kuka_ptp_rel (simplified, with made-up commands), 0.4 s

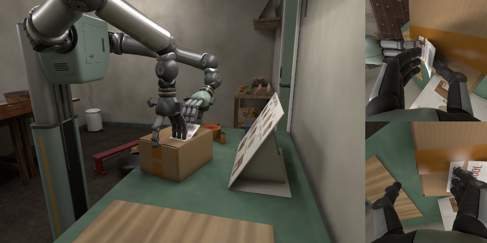R joints 109 42 -126 110 -67 5 93, 486 -260 155, -2 -5 -100, 48 87 -5, 109, tips 0 -65 145, 23 63 146, 0 63 147, -23 63 146. L joints 80 5 -95 52 -59 44 27, 553 -131 179, -37 -69 -62, 29 55 -78, 22, tips 0 21 145, 23 -18 146, 0 -19 147, -23 -19 146. Torso joints 783. Base. Camera 643 -1035 427, -13 96 -26, 99 13 -3

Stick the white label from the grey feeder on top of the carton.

R: PTP_REL {A1 -0.80, A2 -0.36, A3 0.00, A4 -0.82, A5 0.32, A6 -0.23, A7 -0.35}
R: GRIP(109.4)
R: SET_index({index_x 0.0, index_y -0.9, index_z 0.7})
L: PTP_REL {A1 0.12, A2 -0.36, A3 -0.42, A4 -0.80, A5 0.00, A6 0.64, A7 -0.22}
L: GRIP(21.2)
L: SET_thumb({thumb_x 0.0, thumb_y -0.9, thumb_z -1.1})
